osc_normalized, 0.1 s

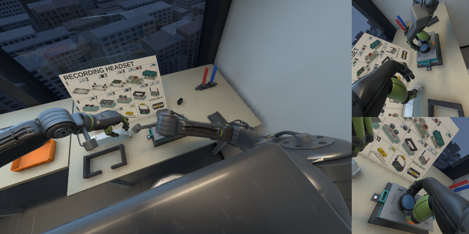R 383 -62 78, 1 0 -100, 99 -15 1, 45, tips 14 16 124, 24 76 125, 6 76 126, -10 43 56, -22 42 51. L 388 118 133, 0 0 -100, -50 86 0, 26, tips 15 -26 124, 24 -68 125, 6 -67 125, -10 -40 66, -21 -39 60. Base. Head -20 58. Camera 87 -21 623, 50 -18 -85, -34 -94 0

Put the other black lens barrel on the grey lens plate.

[-0.002, 0.000, 0.033, -0.002, -0.001, 0.316, -0.08, -0.001, -0.010, 0.001, 0.000, 0.017, 0.001, 0.000, 0.011, 0.001, 0.000, 0.000, 0.000, 0.000, 0.000, 0.000, 0.000, 0.000, 0.000, 0.000, 0.000, 0.000, 0.45, 0.000, 0.000, 0.000, 0.000, 0.000, 0.000, 0.000, 0.000, 0.000, 0.000, 0.000, 0.000, 0.000, 0.000, 0.000, 0.000, 0.000, 0.000, 0.000, 0.000]
